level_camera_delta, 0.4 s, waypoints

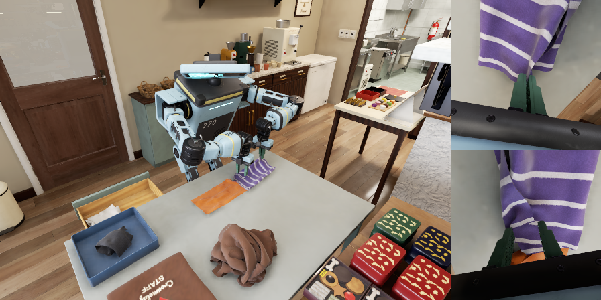R 94 804 1105, 0 100 1, 85 1 -53, 37. L 217 783 1235, 3 100 5, -80 0 60, 2. Base. Camera 1649, 0 51 86, 100 0 0

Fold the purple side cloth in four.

R509519511500497500495 L500500500500500500498
